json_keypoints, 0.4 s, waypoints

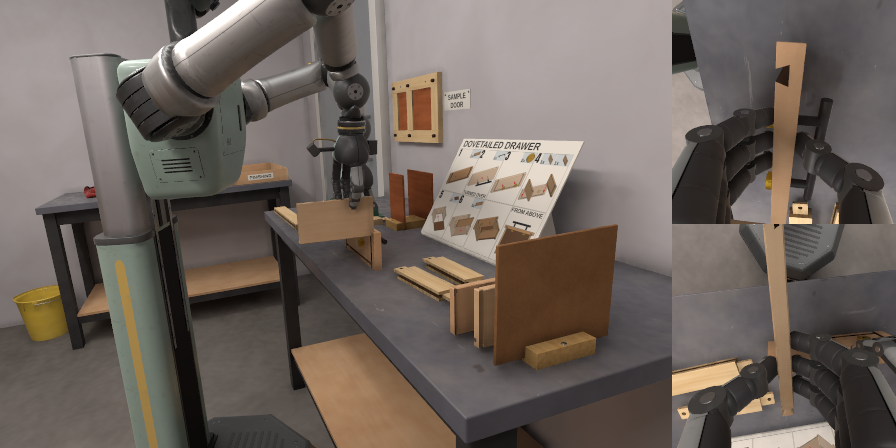R 390 -41 967, -6 8 -99, -29 95 9, 6, tips 0 -12 144, 23 12 146, 0 11 146, -23 11 146. L 398 108 887, -7 -9 -99, 96 27 -10, 12, tips 0 16 145, 23 -14 146, 0 -14 145, -23 -14 146. Base. Camera 381 -1019 1141, -3 97 -22, 100 1 -7
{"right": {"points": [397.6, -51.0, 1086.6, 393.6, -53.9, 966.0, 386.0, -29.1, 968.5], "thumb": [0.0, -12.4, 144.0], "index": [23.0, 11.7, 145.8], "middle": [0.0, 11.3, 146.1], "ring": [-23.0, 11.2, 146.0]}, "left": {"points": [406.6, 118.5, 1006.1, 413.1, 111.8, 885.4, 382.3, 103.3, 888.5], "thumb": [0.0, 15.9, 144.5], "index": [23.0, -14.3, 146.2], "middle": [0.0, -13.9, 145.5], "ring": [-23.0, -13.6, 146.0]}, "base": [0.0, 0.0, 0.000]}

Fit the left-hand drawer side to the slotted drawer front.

{"right": {"points": [395.5, -52.0, 1043.5, 392.2, -51.3, 923.2, 386.5, -32.3, 925.1], "thumb": [0.0, 9.3, 132.1], "index": [23.0, 0.7, 140.9], "middle": [0.0, -1.6, 140.2], "ring": [-23.0, -0.1, 141.1]}, "left": {"points": [406.6, 118.6, 1004.5, 406.9, 111.0, 884.3, 387.7, 105.6, 886.3], "thumb": [0.0, -6.0, 134.5], "index": [23.0, -1.3, 141.2], "middle": [0.0, 0.1, 139.5], "ring": [-23.0, -3.5, 142.5]}}
